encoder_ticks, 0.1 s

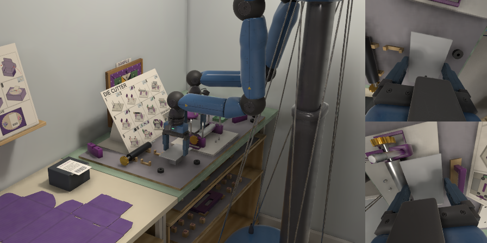R joints -33 7 84 0 -91 -57, 413 4 83, 0 0 -100, 100 1 0, 87. L joints 8 -12 102 0 -90 -98, 356 254 69, 0 0 -100, -100 0 0, 86. Torso joints 831. Base. Camera -625 1845 1001, 47 -79 -39, -86 -52 1
1667,2129,3000,2048,1012,1401,87,2137,1912,3203,2047,1028,935,86,831,0,0,2048

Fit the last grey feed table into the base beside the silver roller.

1667,2128,3000,2048,1013,1402,87,2137,1912,3203,2047,1028,935,51,831,0,0,2048
